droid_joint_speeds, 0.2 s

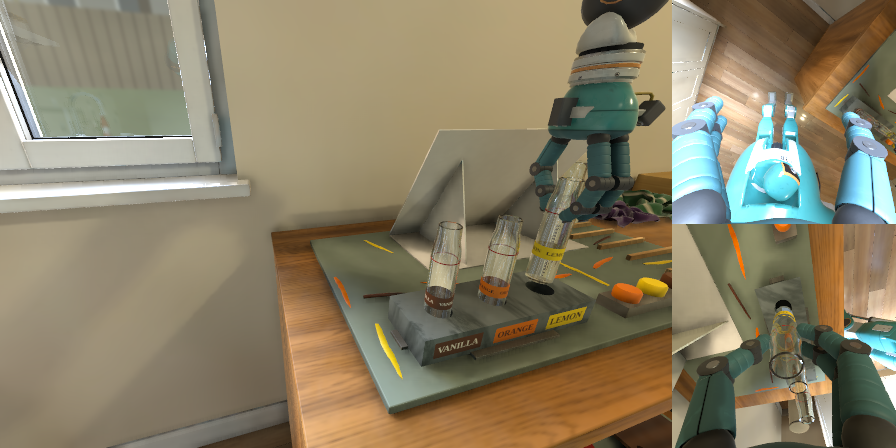R joints 32 140 -65 124 -55 45 31, 196 -531 184, -1 1 -100, -76 65 1, 26, tips 0 -22 145, 12 21 146, -12 22 147. L joints 122 32 -67 72 -69 107 -19, 439 -21 428, 1 0 -100, 0 -100 0, 126, tips 0 75 145, 12 -74 147, -12 -74 147. Torso joints 479. Base. Head -46 21. Camera 173 -67 292, 65 -67 -36, -72 -70 0

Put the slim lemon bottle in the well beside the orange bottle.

[0.00, 0.02, -0.06, 0.03, -0.01, -0.06, -0.03, 0.91, 0.000, 0.000, 0.006, 0.000, -0.005, 0.001, 0.000, 0.000, 0.000, 0.00, 0.01, 0.00, 0.01, 0.00, 0.00, 0.01, 0.00, 0.000, 0.000, 0.000, 0.000, 0.000, 0.000, 0.000, 0.000, 0.000, 0.000, 0.000, 0.000, 0.00, 0.00, 0.00]
